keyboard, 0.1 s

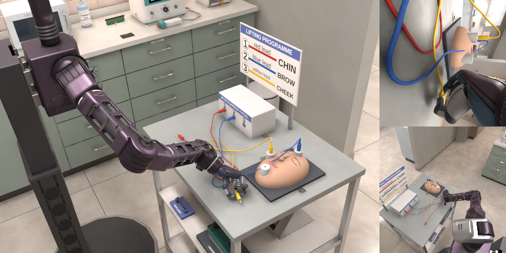R 90 924 897, 18 68 -71, 96 3 28, 2, tips 15 28 91, 15 49 92, 6 37 54, -8 34 49, -18 34 44. Base. Camera 938, -4 57 82, 100 8 0

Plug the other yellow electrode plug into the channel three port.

> a1 r5 w14 i1 q5 j2 x2 thumb 0 -3 2 index -1 2 2
